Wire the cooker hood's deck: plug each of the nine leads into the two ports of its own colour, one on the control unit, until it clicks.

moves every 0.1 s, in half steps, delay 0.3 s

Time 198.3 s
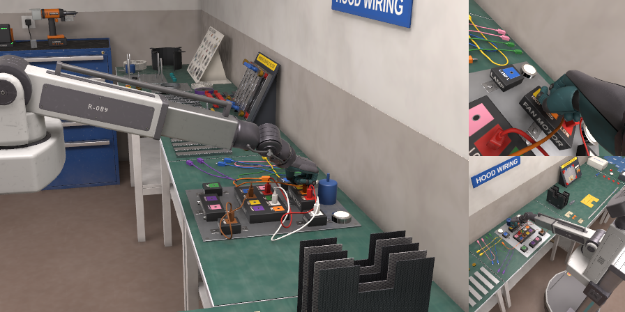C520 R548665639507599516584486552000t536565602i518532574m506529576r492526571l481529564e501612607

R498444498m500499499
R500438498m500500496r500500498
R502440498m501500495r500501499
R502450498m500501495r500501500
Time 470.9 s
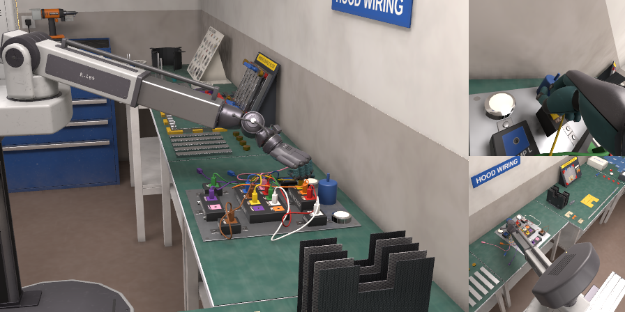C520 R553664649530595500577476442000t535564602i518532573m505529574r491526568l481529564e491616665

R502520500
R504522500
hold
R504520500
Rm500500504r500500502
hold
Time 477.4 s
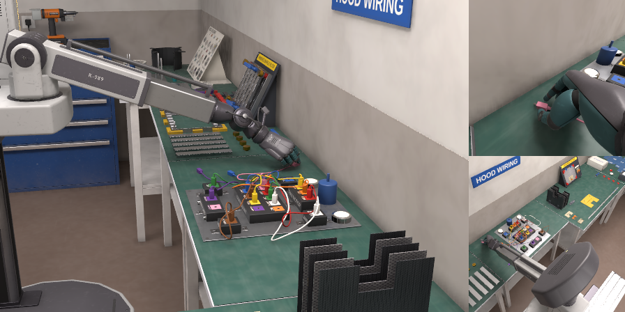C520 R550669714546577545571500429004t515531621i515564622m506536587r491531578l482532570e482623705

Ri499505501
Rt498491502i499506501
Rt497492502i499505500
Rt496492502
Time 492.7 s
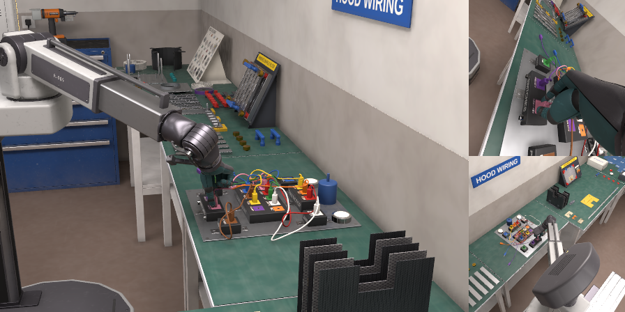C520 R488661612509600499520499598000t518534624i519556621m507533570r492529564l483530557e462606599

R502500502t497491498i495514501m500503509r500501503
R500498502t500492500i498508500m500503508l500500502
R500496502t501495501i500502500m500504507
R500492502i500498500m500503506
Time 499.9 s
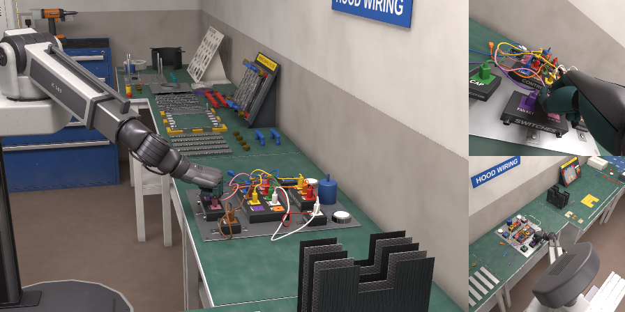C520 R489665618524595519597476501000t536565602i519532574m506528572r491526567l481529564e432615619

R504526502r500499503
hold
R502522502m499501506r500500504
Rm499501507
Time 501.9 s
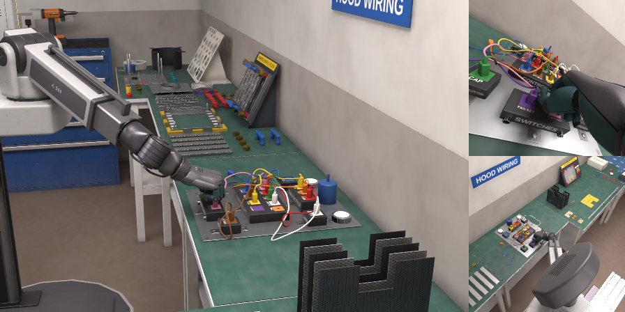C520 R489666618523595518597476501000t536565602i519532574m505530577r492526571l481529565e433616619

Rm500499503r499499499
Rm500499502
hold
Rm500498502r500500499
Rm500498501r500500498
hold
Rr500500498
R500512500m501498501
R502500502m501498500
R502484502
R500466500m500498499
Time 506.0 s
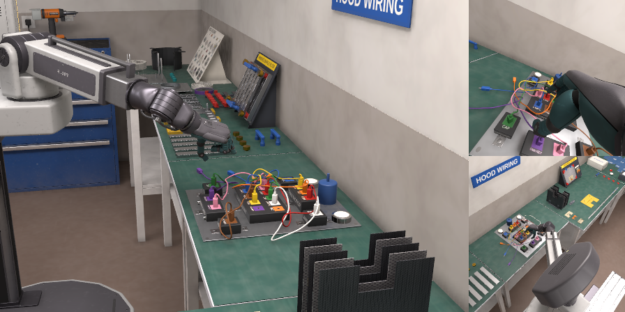C520 R492636641506592539597485521035t515511622i515587622m506536586r491532578l482532570e442592626

R520542601519470519500t500504500i500491500
R520554597517472519500t500505500i500494500
R519564585515474517500t500506500i500495500
R517568567513478516500t500507500
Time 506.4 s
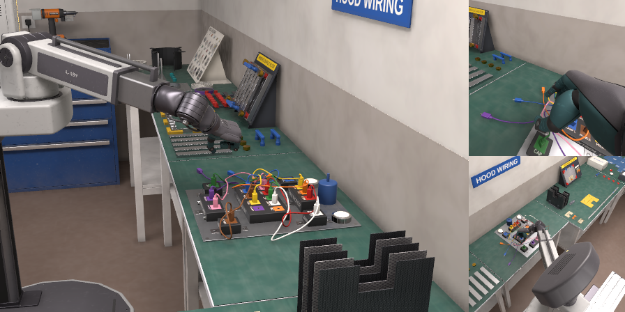C520 R494642664483584551591494541023t515517622i515574623m506536586r491532578l482532570e456598635

R514562547508486510500t500500499i500494499
R511552530504494504500t501511497i502484497m500499498r500499497l501499498
R509542520t500502500i500501500m500500501r500500499l501500501
R506534512500500500500t500505500i500498500m500501500r500500499l501500500
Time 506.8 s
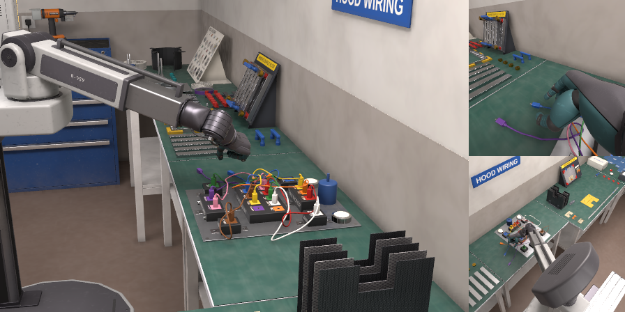C520 R497655679466577554584499554014t515523622i515569623m506536586r491532578l482532570e469611642

R504522508t501512497i501490498m500499497r500499496l501500498
Rt500499501i499504501m500500501r500500501l500501501
R502502500r500500501
Rt499492502
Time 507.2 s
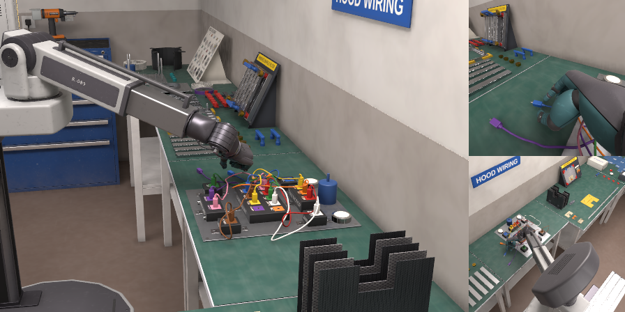C520 R498662682465576554584500555003t515531621i516561622m506536585r491531577l482532569e471618645

hold
hold
hold
hold
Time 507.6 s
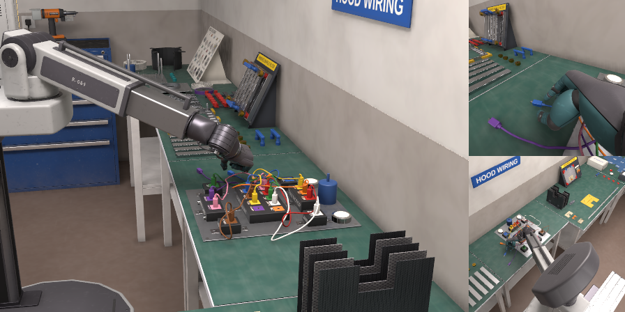C520 R498663682465577554584499555011t515526622i515569623m506536587r491531578l482533570e471618645

hold
R505514520500494500500t500502500i500498500
R508526540500490500500
R507530538500492500500i500499500
R505528524500496500500
R503524514
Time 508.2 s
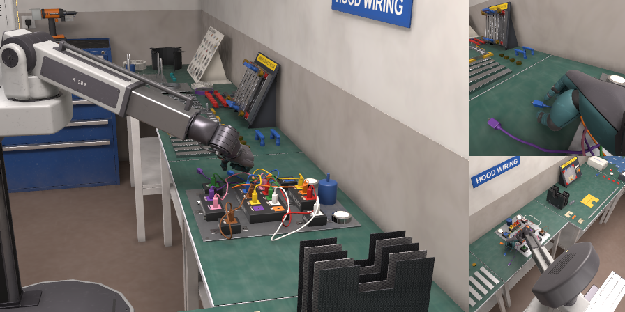C520 R498664685464577553582499557010t515527622i515568623m506536587r491531578l482533570e472619646

R502518506
R502514502
R502512502
hold
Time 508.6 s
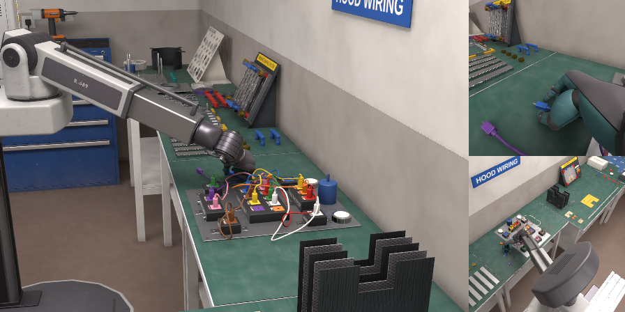C520 R499670690462577552580499560009t515528622i515567623m506536587r491531578l482533570e475625651

hold
Rt497500500
Rt496500500
Ri500497500
R500502500t498503500i501494499
R500500500
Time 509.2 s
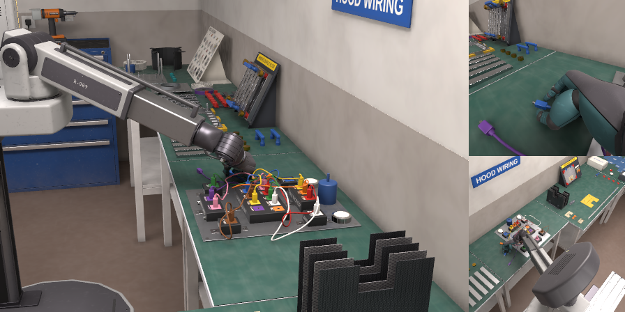C520 R499671690462577552580500560008t517528622i515567623m506536587r491531578l482533570e475626651

R500500500500500500500t498504500
Rt498504500i500502500
R502500500t498504500
Rt498504500i499503501
Rt499505500i499503501
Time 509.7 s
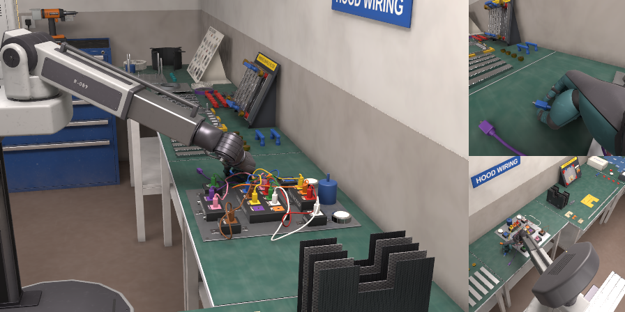C520 R499671690462577552580500560003t516531622i516561622m506536587r491531578l482533570e475625651

Rt499505500i500501500
Rt499505500i500498500
Rt499505500
Rt499505500i500499500
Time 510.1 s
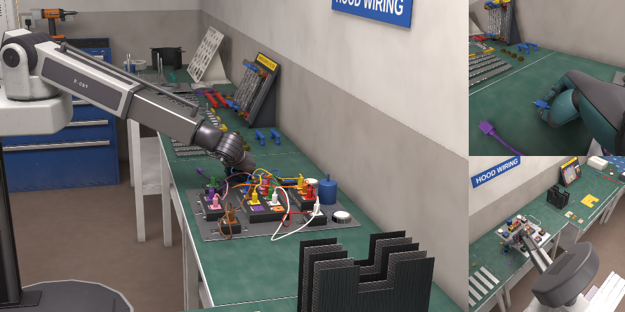C520 R499671690462577552580500560001t516535622i515565623m506536587r491531578l482533570e475625651

Rt499502499i500501500
R502498500t500507496i501494499m500500498r500499498l501499499
R502486500t500513494i502488497m500498496r500499496l501499496
R504468500i502486497m500498496l502499496
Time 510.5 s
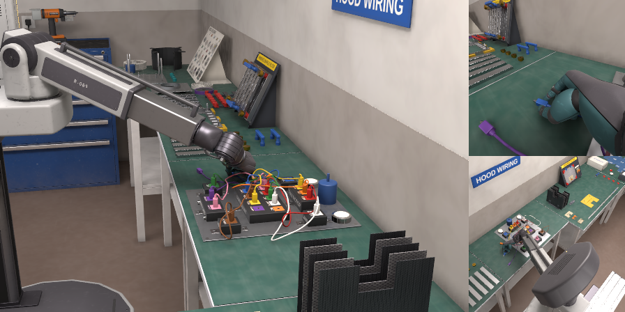C520 R499671690462577552580500560000t516538623i515564623m506536587r491531578l482533570e475625651

R510448498494504496500t500507498i501493499m500498496r500499496l502499496
R516436495486510491500t500505498i500495499m500498496r500499496l502500496
R522434493475516483500t500506498m500498496r500499496l501499496
R530440493467522479500m500498496r500499496l501499496
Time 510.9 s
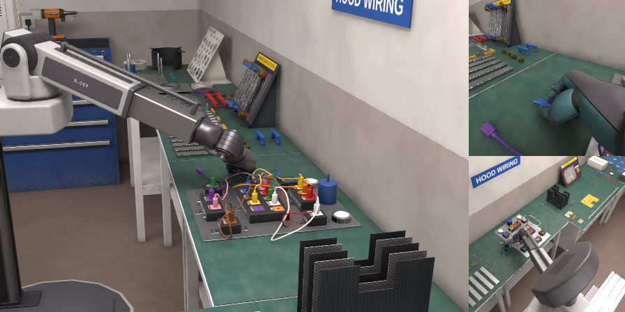C520 R500666690462577551580500559000t516540621i516563622m506535585r492530575l483531566e475619651

R536450493463524479500t501508497m500499496r500499496l500500497
R538458491461524482500t501510496i501493498m500499496r500499496
R540466488459524482500t501511495i501492498m501499496r500499496l500500498
R541470486459524484500t501512495i501489497m501499496r500499496l500500498
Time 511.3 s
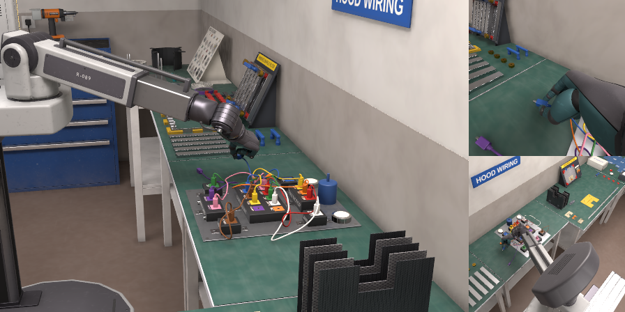C520 R506653688479590539588500548000t516539622i516563622m506534581r492529571l484530561e469602659

R541476486457524486500t501513495i502487497m500499496r500500496
R543482484457524488500t501514494i502485496m500499496
R543486482457524488500m500499496r500500497l501500499
R543488480456524490500m500499496r500500497
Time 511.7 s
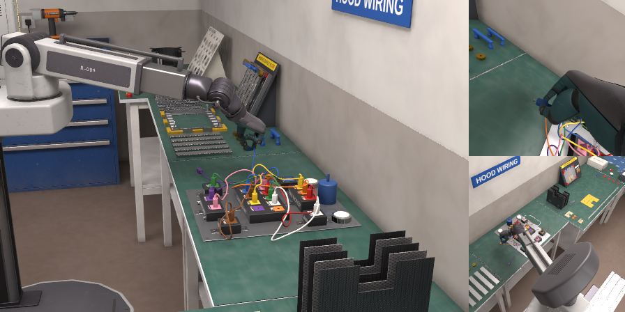C520 R513647685493598516594501534000t516540621i516563622m507533577r492528567l483530558e467593667

R543492480456524494500
R543498480456526496500m500500497r500501498
R543502480456524496500
R541506478454524498500
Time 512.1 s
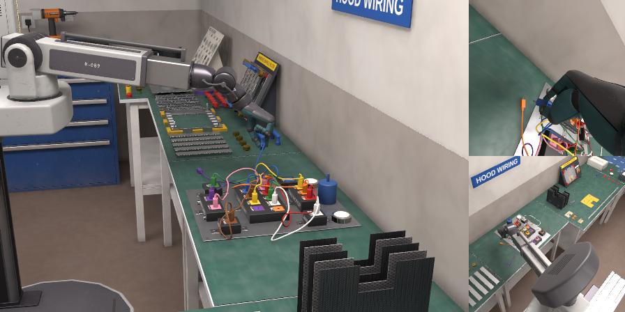C520 R524643679502598482599501515000t516540621i516563622m507532572r492528565l483531556e472589682

R541510478454524502500
R541516478454524504500
R539522480454524506500
R535530481456524506500t502513495
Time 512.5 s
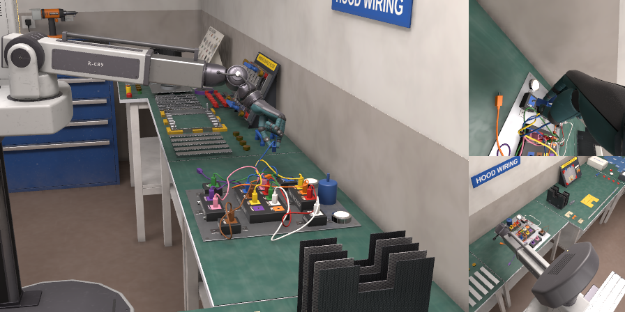C520 R532643674498588452600501497000t516540621i516563622m507532570r492529564l484531556e482594695

R529536485466518505500
R522542489478512505500
R512538494488506502500t501511495i502488497
R504530498t501506498i501494499
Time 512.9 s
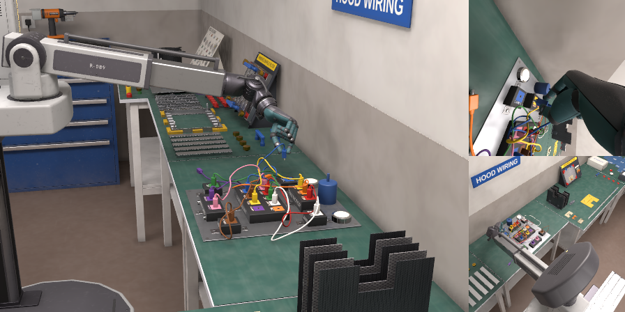C520 R539646669486571431598500481000t516540621i516563622m507532570r492529564l484531556e493602703

R500516498t500505498i500495499l500500502
Rt500504499m500500501r499501499
Rm500501502l500500503
hold
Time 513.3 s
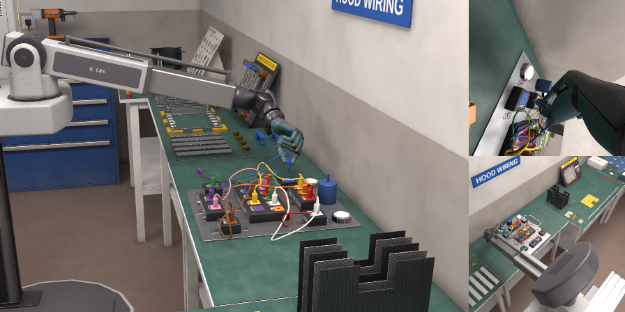C520 R541653668481563424597500476000t517540621i516563622m507532570r492529564l484531556e499612706

hold
hold
hold
hold
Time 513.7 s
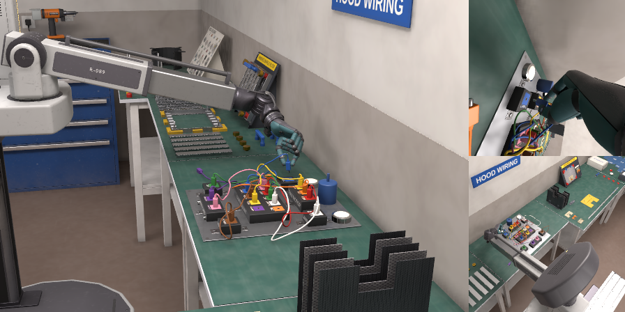C520 R541654667481563424597500476000t516539622i516563622m507533572r492529565l483531557e499613706

R500500498
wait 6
R502512498494502506500
R502522496488502510500
R504522494490500508500
R504514494
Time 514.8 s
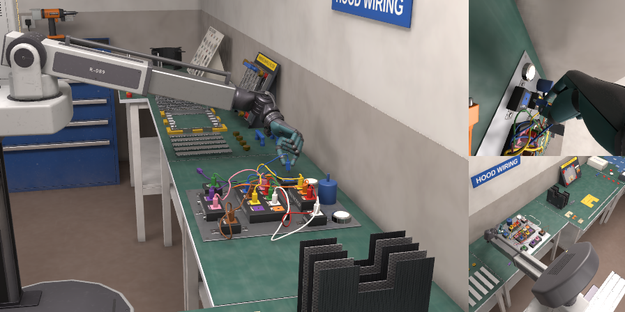C520 R541655667480561424597501475000t516539622i516563622m507533572r492529565l483531558e499614706

R504510494
R504508494
R504506494
R504506494
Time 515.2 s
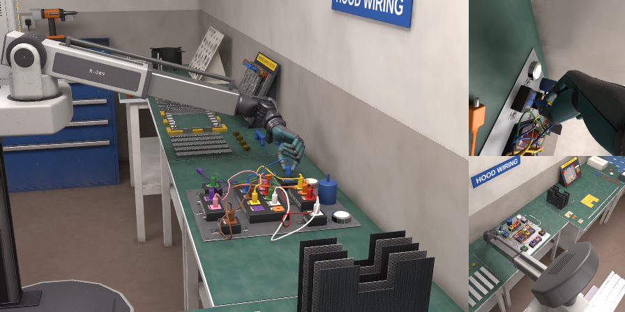C520 R541658666478557421597504475000t516539622i516563622m507533572r492529565l483531558e501618707

R502506498
hold
R498504502t502507498i501493499r500500499
R498504504t502509496i501491498m500500499r500500498l501500500
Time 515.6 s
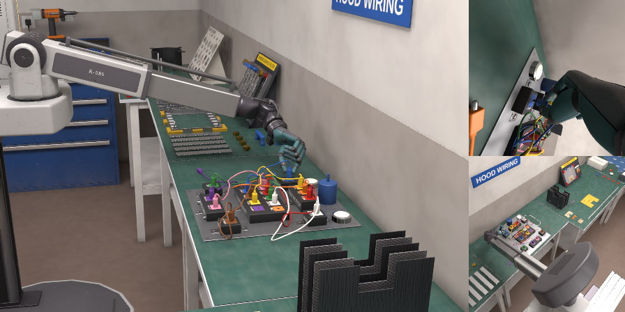C520 R542659665478557421597503475000t515539622i516563622m507533572r492529565l483531558e502619706

R500506502t502510496i501489498
R502506500t502511496i502487497m500499498
R502506498t502512495i502486496
Rt503513494i502485496
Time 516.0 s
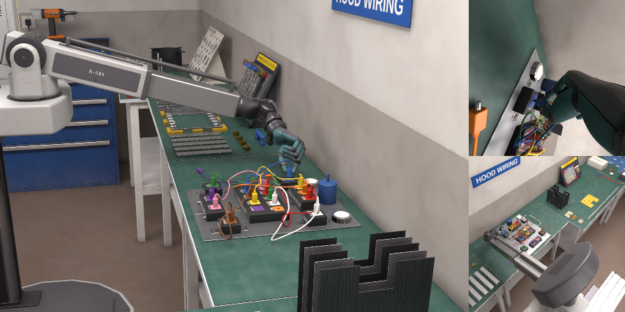C520 R542659666478557421597503475000t516540621i516563622m507533572r492529565l483531557e502619707

hold
Rt503513495l501500500
hold
hold
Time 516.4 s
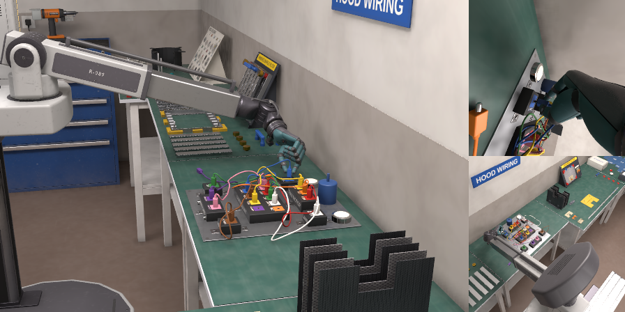C520 R542660666478557421597503475000t515540621i516563622m507532570r492529565l483531557e502619707

R500498498
R500490498
R498486504
R496484510t501508497i501491498
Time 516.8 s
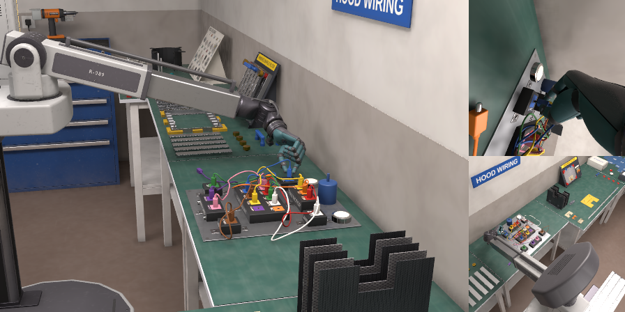C520 R542659666478557421597503475000t516540621i516563622m507532570r492529564l483530557e502619707

R498490508t500504498i500496499
R500496502m500500501l501501501
Rm500500502l501501502
hold
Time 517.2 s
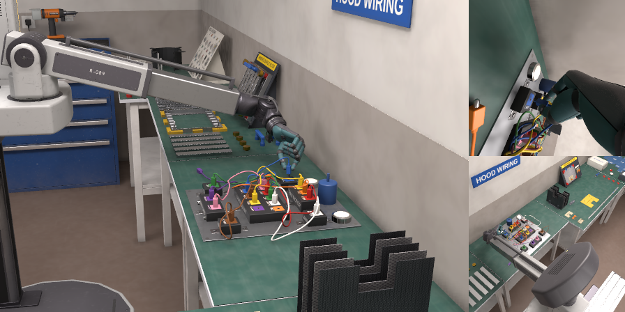C520 R541657667478557421597504475000t517539622i516563622m507532570r492529564l483530557e501617708

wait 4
R500504500502500500500
R500506500504500500500
R500506498
R500502498
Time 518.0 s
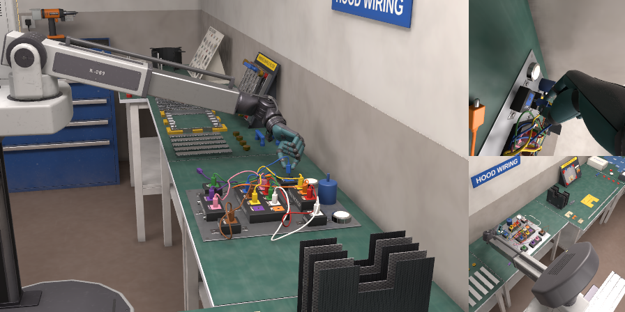C520 R541657667478557421597504475000t517539621i516563622m507532572r492529565l483531557e501617708

hold
Rt500505499r499500500l501500502
hold
hold
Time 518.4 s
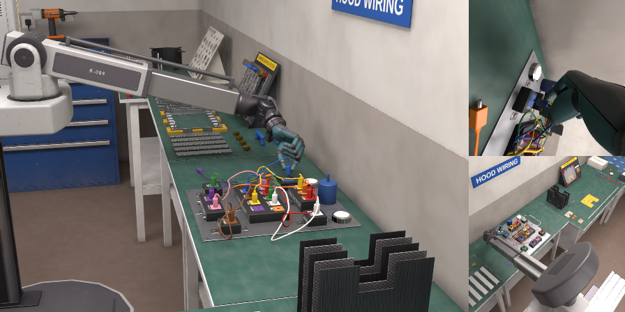C520 R541658667478559422597504475000t517539621i516563622m507532572r492529565l483531557e501617707

hold
hold
R500502494502500500500
R500504490
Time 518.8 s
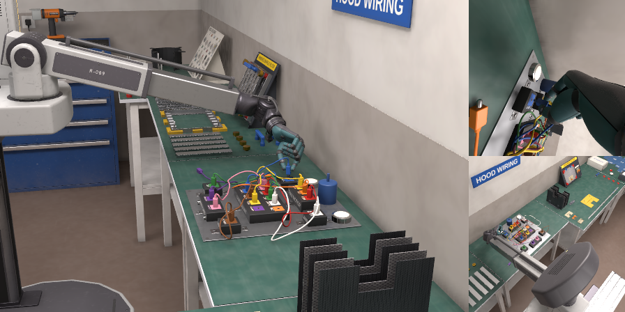C520 R541658667478559422597504475000t517539622i516563622m507532572r492529566l483531558e501617707

R502506488
R506508490500500502500
R506508492
R504506494
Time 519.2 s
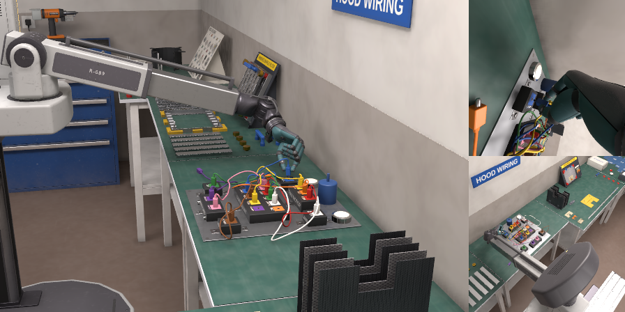C520 R541658666478559423597504475000t517539622i516563622m507532572r492529566l483531558e501617706

R502506498
Rt501506498i501492499r500500498l500500501
R498506504t502508497i501491498m500500499l501500500
R496504506t502510496i501489497r500500497
